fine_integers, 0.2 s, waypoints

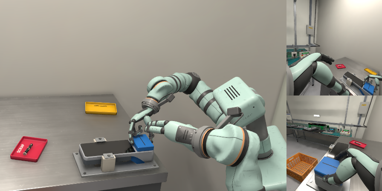R 511 -60 979, -25 60 -76, 92 39 0, 33, tips 14 10 105, 14 73 105, 6 38 53. L 458 266 1199, 12 -83 -54, -98 -3 -18, 81, tips 13 10 103, 18 -89 104, 3 -89 105. Base. Camera 540 1086 1641, -1 -92 -40, -99 -4 12
51146,-5985,97935,-13876,-20832,-5069,3276,1410,1004,10466,1357,7280,10525,560,3799,5251,45780,26590,119918,16078,-17288,10608,8060,1270,1026,10333,1784,-8897,10428,341,-8946,10526,0,0,0

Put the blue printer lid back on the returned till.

51113,-5961,96650,-13894,-20806,-5004,1770,1469,3366,10013,1463,4901,10225,561,3751,5276,45771,26579,119924,16079,-17291,10606,8060,1269,1025,10334,1784,-8896,10429,341,-8945,10527,2,-5,1
